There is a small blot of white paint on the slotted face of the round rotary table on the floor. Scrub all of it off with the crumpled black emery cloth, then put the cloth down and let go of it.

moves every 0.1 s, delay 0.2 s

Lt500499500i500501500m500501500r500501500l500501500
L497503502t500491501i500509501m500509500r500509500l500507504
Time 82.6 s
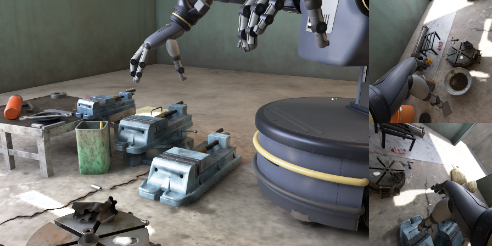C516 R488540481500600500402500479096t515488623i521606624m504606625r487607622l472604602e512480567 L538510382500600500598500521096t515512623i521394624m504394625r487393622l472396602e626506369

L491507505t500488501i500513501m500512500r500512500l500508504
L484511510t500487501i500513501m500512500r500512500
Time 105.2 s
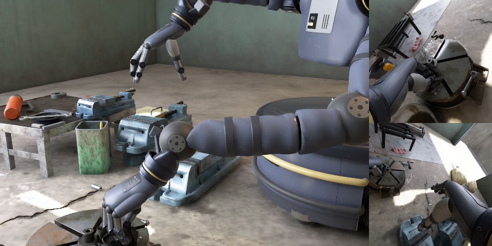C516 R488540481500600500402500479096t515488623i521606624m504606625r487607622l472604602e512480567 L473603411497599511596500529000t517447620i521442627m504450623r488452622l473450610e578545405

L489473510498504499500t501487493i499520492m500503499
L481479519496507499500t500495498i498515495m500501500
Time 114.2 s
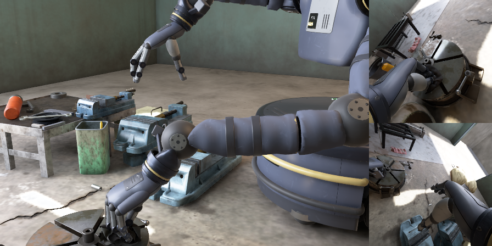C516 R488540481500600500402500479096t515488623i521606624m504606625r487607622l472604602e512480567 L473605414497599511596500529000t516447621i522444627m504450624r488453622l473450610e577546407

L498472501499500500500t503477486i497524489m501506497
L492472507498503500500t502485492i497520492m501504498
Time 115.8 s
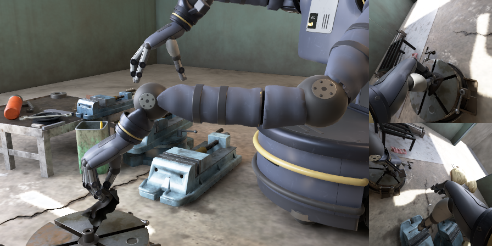C516 R488540481500600500402500479096t515488623i521606624m504606625r487607622l472604602e512480567 L461591426500600500599500512000t516449621i521443627m504451623r488453622l473450610e564539413

hold
L496502503
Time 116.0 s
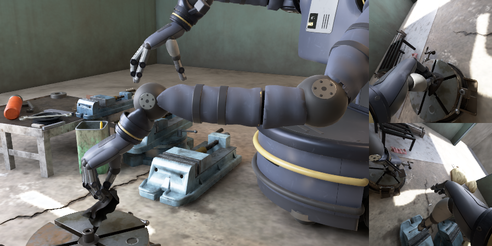C516 R488540481500600500402500479096t515488623i521606624m504606625r487607622l472604602e512480567 L461591426500600500599500512000t516449621i521443627m504451623r488453622l473450610e564539413

L491505506
L488510508
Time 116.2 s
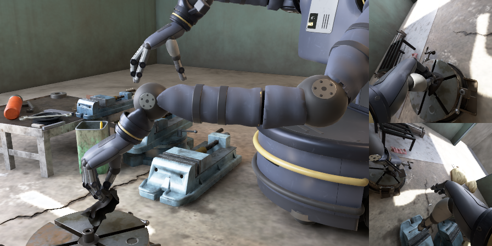C516 R488540481500600500402500479096t515488623i521606624m504606625r487607622l472604602e512480567 L461591426500600500599500512000t516449621i521443627m504451623r488453622l473450610e564539413

L488515508
L491518506t501490496i499517494
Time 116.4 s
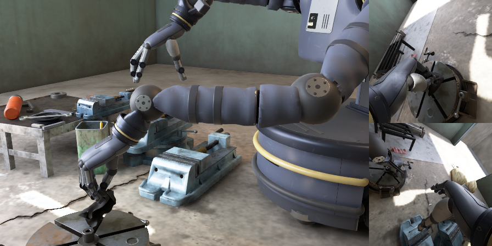C516 R488540481500600500402500479096t515488623i521606624m504606625r487607622l472604602e512480567 L458593428500600500599500512000t516449621i521443627m504451623r488453622l473450610e561538416

L496519503t502486494i498519493m501502499
L498517501t501488494i498518493
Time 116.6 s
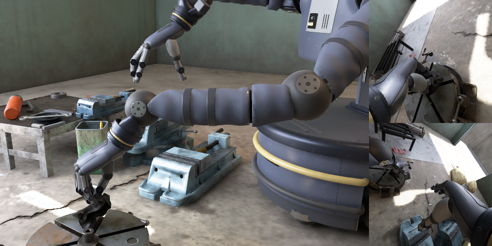C516 R488540481500600500402500479096t515488623i521606624m504606625r487607622l472604602e512480567 L456597429500600500599500512000t516449621i522444627m504451623r488453622l473450610e558538420

L500513500t501492497i498515495m501501500l499500500
L500507500t500503500i500507497m500494501r499492501l498494501
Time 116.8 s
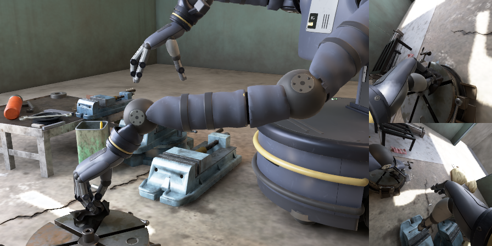C516 R488540481500600500402500479096t515488623i521606624m504606625r487607622l472604602e512480567 L455601429500600500599500512000t516448621i521443627m504451624r488453622l473450610e558538422

Lt499522503i500489500m500484501r499480502l497481502
Lt499531504i500482499m500472502r499469501l499473500
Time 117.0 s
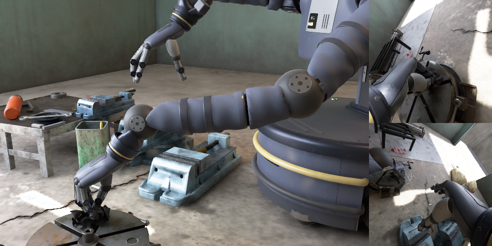C516 R488540481500600500402500479096t515488623i521606624m504606625r487607622l472604602e512480567 L455603429500600500599500512000t517449621i522443627m504450624r487451622l472449610e558538423

Lt498537503i499480498m500476501r501478500l500478499
Lt499521500i499486498m500485500r501491498l502487498
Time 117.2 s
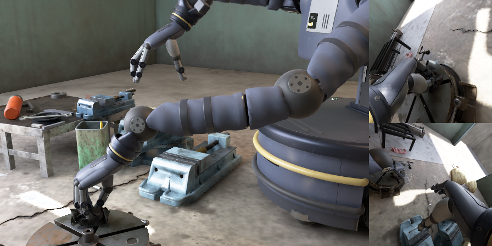C516 R488540481500600500402500479096t515488623i521606624m504606625r487607622l472604602e512480567 L455603430500600500599500512016t516466624i522434627m504435625r487433624l470433611e557538423

Lr501496498l502493499
Lt500504500r500497499
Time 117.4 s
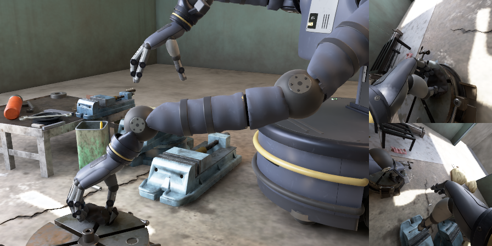C516 R488540481500600500402500479096t515488623i521606624m504606625r487607622l472604602e512480567 L455603429500600500599500512045t515483624i521424625m504423625r487423623l471421610e558538423

Lt500503500
Li499498500
